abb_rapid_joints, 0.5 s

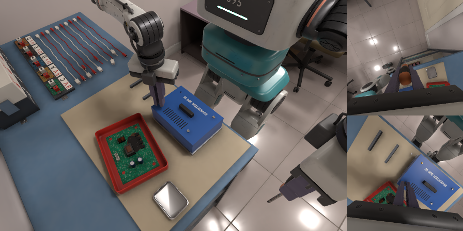R joints 92 24 -88 107 93 -92 -126, 393 -52 108, 0 0 -100, -50 87 0, 8. L joints 142 64 -124 103 114 -99 114, 406 363 252, -1 0 -100, 98 -18 0, 29. Torso joints 319. Base. Camera 615 302 614, -35 -45 -82, -74 67 -5
T_ROB_R: MoveAbsJ [92.2,23.5,-88.1,107.3,92.9,-92.3,-126.2], vmax, fine, tool0;
T_ROB_R: g_MoveTo 7.8;
T_ROB_L: MoveAbsJ [142.2,63.8,-124.3,102.6,113.6,-99.3,113.8], vmax, fine, tool0;
T_ROB_L: g_MoveTo 28.8;
Set_torso [318.6];
Set_base [0.0,0.0,0.0];

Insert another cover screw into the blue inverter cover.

T_ROB_R: MoveAbsJ [90.8,23.6,-89.1,107.5,91.3,-91.2,-126.2], vmax, fine, tool0;
T_ROB_R: g_MoveTo 0.0;
T_ROB_L: MoveAbsJ [142.2,63.8,-124.3,102.5,113.6,-99.3,113.8], vmax, fine, tool0;
T_ROB_L: g_MoveTo 0.1;
Set_base [0.1,0.1,0.0];
